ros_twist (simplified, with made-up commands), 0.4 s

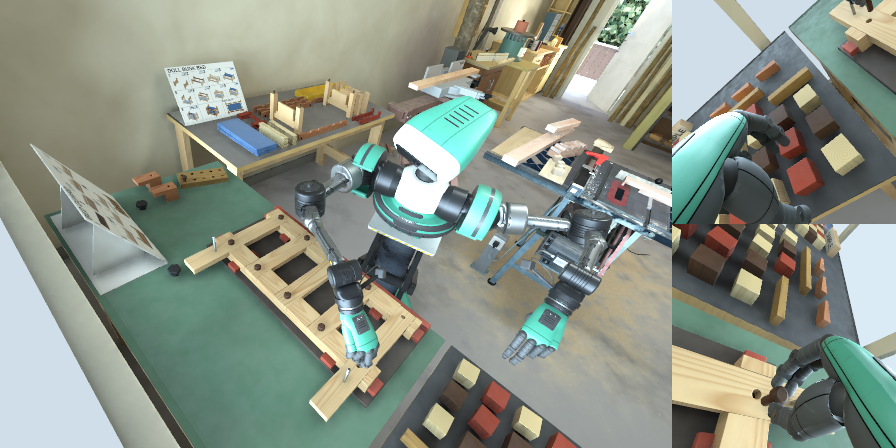R 648 39 105, 1 0 -100, 52 85 0, 13, tips 15 34 124, 24 62 125, 6 61 125, -10 43 56, -22 41 51. L 463 380 170, 1 1 -100, -96 28 -1, 67, tips 15 -6 124, 24 -88 125, 6 -88 125, -10 -40 66, -22 -39 60. Base. Camera 1078 53 849, -72 -24 -65, -44 89 16

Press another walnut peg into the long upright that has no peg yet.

right_twist: {linear: {x: -0.006, y: 0.021, z: -0.025}, angular: {x: 0.07, y: 0.01, z: 0.00}}
right_gripper: {position: 0.000}
right_thumb: {thumb_x: 0.000, thumb_y: 0.000, thumb_z: 0.000}
right_index: {index_x: 0.000, index_y: 0.000, index_z: 0.000}
right_middle: {middle_x: 0.000, middle_y: 0.000, middle_z: 0.000}
right_ring: {ring_x: 0.000, ring_y: 0.000, ring_z: 0.000}
right_little: {little_x: 0.000, little_y: 0.000, little_z: 0.000}
left_twist: {linear: {x: 0.000, y: 0.000, z: 0.000}, angular: {x: 0.00, y: 0.00, z: 0.00}}
left_gripper: {position: 0.067}
left_thumb: {thumb_x: 0.000, thumb_y: 0.000, thumb_z: 0.000}
left_index: {index_x: 0.000, index_y: 0.000, index_z: 0.000}
left_middle: {middle_x: 0.000, middle_y: 0.000, middle_z: 0.000}
left_ring: {ring_x: 0.000, ring_y: 0.000, ring_z: 0.000}
left_little: {little_x: 0.000, little_y: 0.000, little_z: 0.000}
cmd_vel: {linear: {x: 0.000, y: 0.000}, angular: {z: 0.000}}
